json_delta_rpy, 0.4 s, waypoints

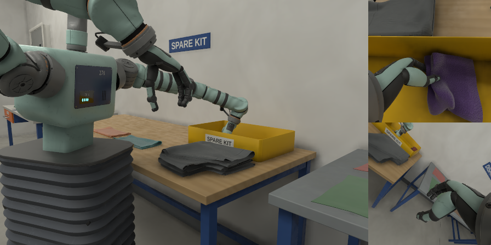R 463 -251 302, 6 7 -100, 64 76 9, 47, tips 13 10 105, 18 69 105, 4 69 105. L 409 586 35, -45 45 -77, -1 86 50, 0, tips 27 -38 104, 17 -54 104, 3 -39 106. Base. Camera 663 -744 349, -32 93 -16, 95 32 0

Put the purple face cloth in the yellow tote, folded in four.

{"right": {"position": {"x": 0.3, "y": 0.0, "z": -0.2}, "thumb": {"thumb_x": 0.1, "thumb_y": -0.1, "thumb_z": 0.0}, "index": {"index_x": 0.0, "index_y": 0.1, "index_z": 0.0}, "middle": {"middle_x": 0.0, "middle_y": 0.3, "middle_z": 0.4}}, "left": {"position": {"x": 3.1, "y": 0.1, "z": 0.4}, "rotation": {"roll": -0.3, "pitch": -0.5, "yaw": 0.0}, "grip": 0.11, "thumb": {"thumb_x": -13.9, "thumb_y": 12.6, "thumb_z": -0.1}, "index": {"index_x": 0.4, "index_y": -5.1, "index_z": 1.5}, "middle": {"middle_x": 0.1, "middle_y": -16.7, "middle_z": 0.5}}}
